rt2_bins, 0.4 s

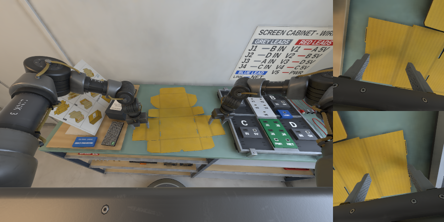R 514 -327 31, 0 5 -100, 7 -100 -5, 80. L 480 162 31, 0 -5 -100, 7 -100 5, 80. Base. Head 0 52. Camera 126 0 649, 62 0 -79, 0 -100 0

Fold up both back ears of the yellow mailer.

0 128 133 140 128 128 128 70 129 123 140 128 128 128 70 128 128 128 128 128
